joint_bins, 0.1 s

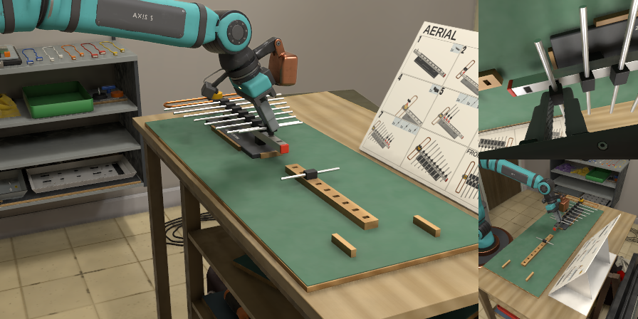R joints -8 2 102 -6 50 14, 762 84 88, 43 -2 -90, 5 100 0, 14. Base. Camera 145 -1099 502, 39 85 -35, 91 -42 -3

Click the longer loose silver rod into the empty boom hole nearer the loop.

128 128 129 128 126 128 0 128 128 128
